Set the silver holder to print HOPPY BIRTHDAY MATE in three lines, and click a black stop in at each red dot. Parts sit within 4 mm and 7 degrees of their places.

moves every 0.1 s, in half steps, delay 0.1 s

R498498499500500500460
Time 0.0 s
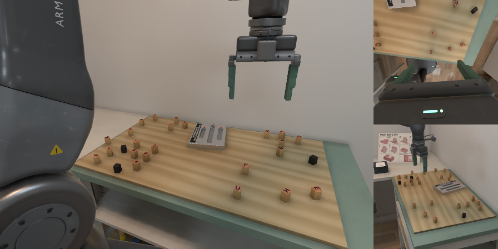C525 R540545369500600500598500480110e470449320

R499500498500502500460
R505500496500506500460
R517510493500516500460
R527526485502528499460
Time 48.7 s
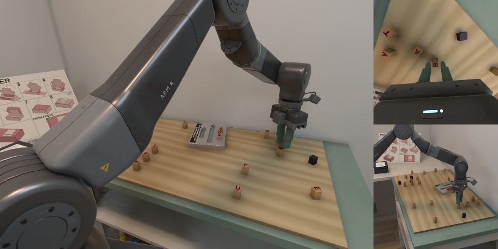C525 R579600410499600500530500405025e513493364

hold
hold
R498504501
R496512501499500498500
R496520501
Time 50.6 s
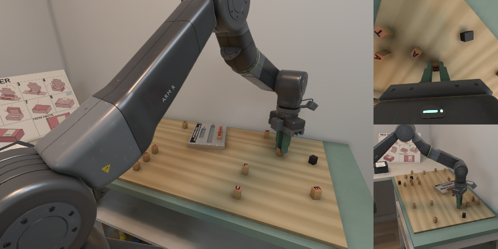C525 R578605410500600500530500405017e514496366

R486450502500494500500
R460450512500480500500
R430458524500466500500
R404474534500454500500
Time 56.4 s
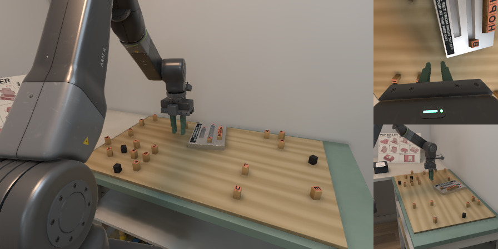C525 R486596432501600500591500459025e461472370

R379500500501524502500
R393500499501522502500
R410504498499518502500
R432512498499512502500
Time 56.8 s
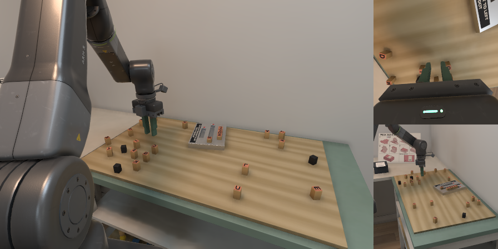C525 R460596432501600500582500443025e448471368

R453518498500508500500
R474514497500506500500
R489506499
R498502499
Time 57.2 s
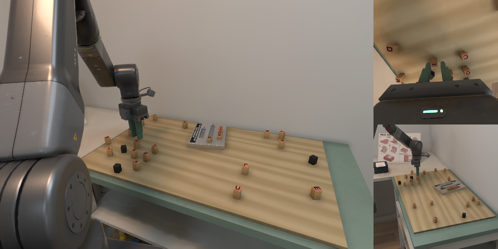C525 R449599432501600500578499437025e442472370

R499500498
hold
hold
R500506500
R499514502
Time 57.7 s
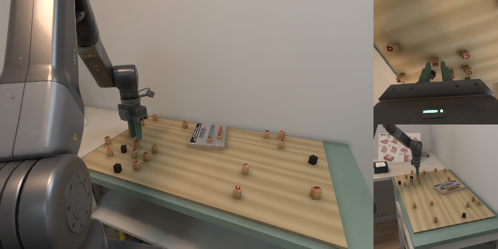C525 R449600432500600500578500437025e441472370

R500520500
R501522498
R501518498
R500512500
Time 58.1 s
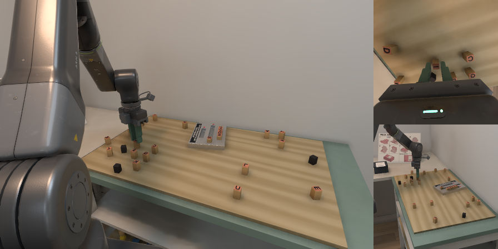C525 R449604432500600500578500437025e441475372

hold
R501500498
R501498498502500499475
hold
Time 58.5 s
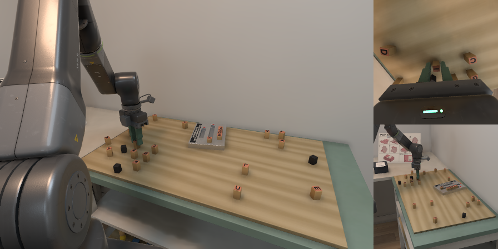C525 R448606432500600500578500437025e441476374

hold
hold
hold
hold
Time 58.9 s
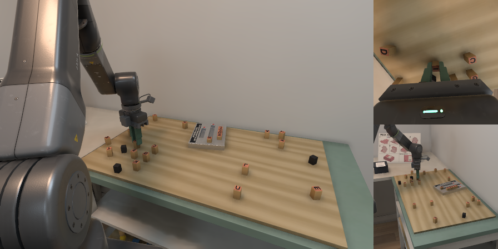C525 R449606432500600500578500437017e441475373

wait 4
R501500498
hold
hold
R501488498
R503474497
R506460498
R515452500500496500500
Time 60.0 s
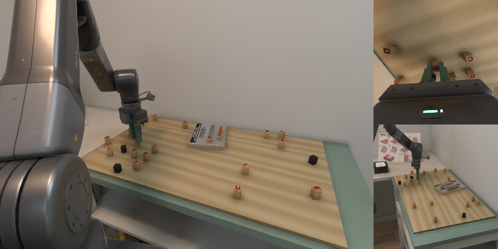C525 R449602432500600500578500437017e441474372

R546450500500490500500
R580458503500486500500
R612476505498480501500
R630492506500476500500
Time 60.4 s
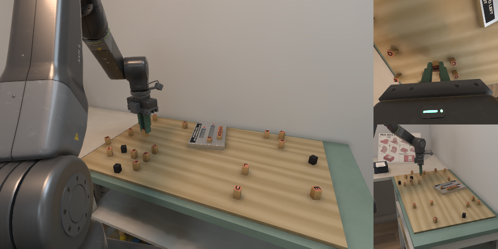C525 R461593433500600500583500444017e447470367

R638500506500474500500
R637498504500472500500
R635498504499474498500
R630498506501476498500
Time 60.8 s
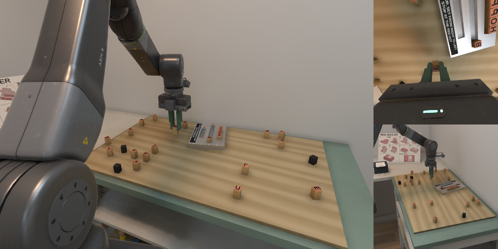C525 R491593435499600500592501461017e462472370

R615502507501478498500
R597504504500480500500
R572508503500486500500
R549510502501490498500
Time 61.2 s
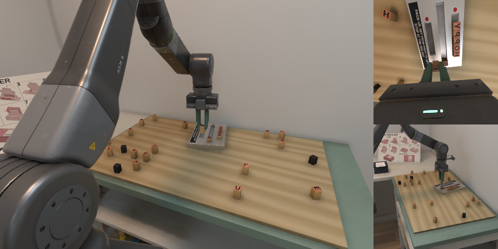C525 R514594436499600500597501476017e475478373

R527508500501494498500
R512506498
hold
hold
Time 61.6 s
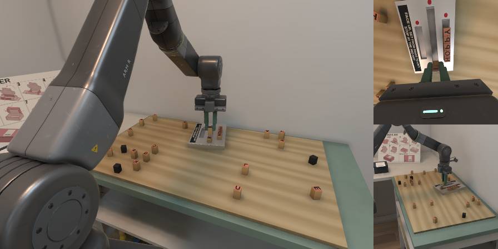C525 R520596436500600500598500480017e479481374

hold
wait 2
R496498499
hold
hold
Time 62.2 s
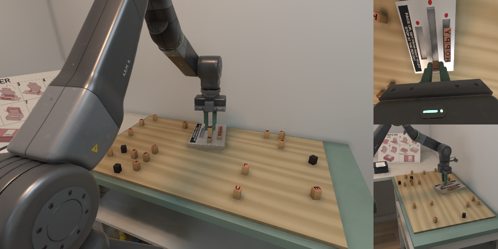C525 R519596436500600500598500480017e479481374

hold
R499506498
R499516498
R499522498
R499524498
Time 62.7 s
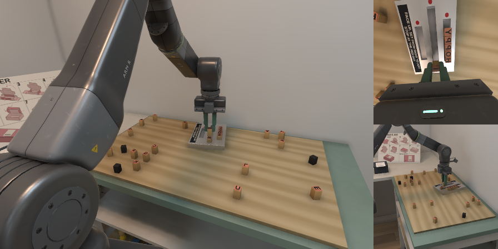C525 R519597436500600500598500479017e479481375

R499524498
R499522496
R498516494
R498512494
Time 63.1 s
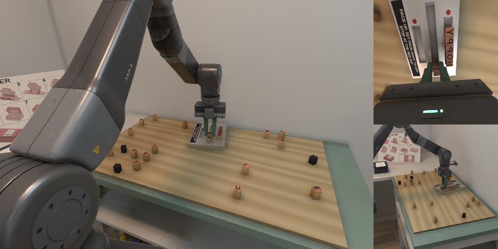C525 R520603436500600500598500479017e480484377

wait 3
R498500499500500500510
R498500499500500500508
hold
hold
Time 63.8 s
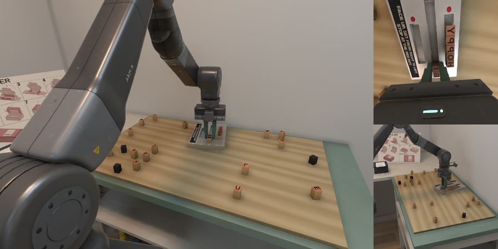C525 R519604436500600500598500479017e480484377

hold
R499498498
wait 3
R499490498
R498480499500498500500
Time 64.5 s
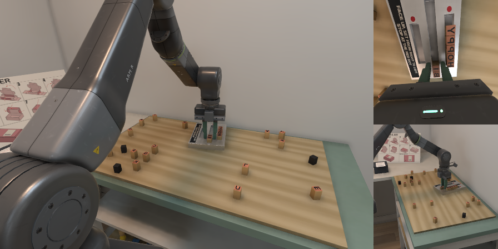C525 R519605436500600500598500479025e480485377

R489470504500494500500
R475464514500488500500
R445468532500470500500
R415476551500454500500
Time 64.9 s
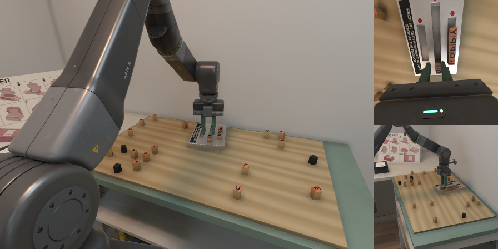C525 R517599437500600500599500484025e478482376

R392488564500442500500
R384496571500436500500
R380498572500434500500
R380498572502434499500
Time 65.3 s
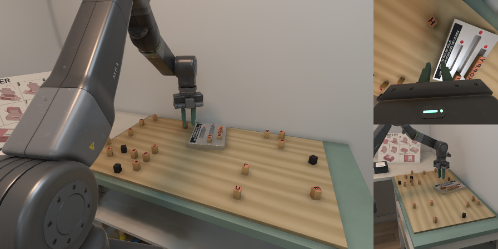C525 R496596450500600500597500525025e466484381

R380498572502434499500
R380498572501434502500
R384498571501436502500
R389500568500438500500
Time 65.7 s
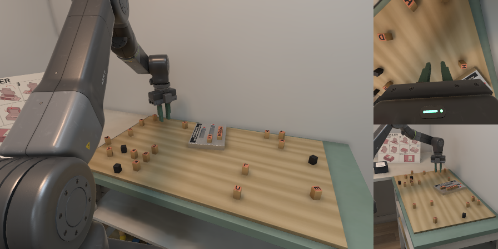C525 R470596467500600500573500568025e452491388

R399502560500444500500
R415506551501452502500
R438510538502466501500
R457514524502476501500
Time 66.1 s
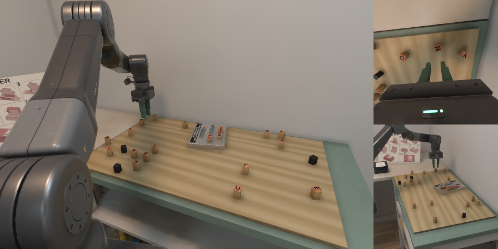C525 R448597480500600499539501592025e441503395

R476512511500486500500
R491508505500494500500
hold
hold
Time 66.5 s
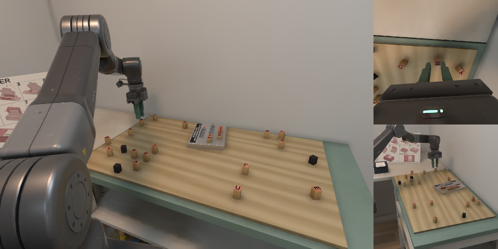C525 R441600484500600499527500596025e437509397

hold
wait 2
R503498497
R505498496
hold
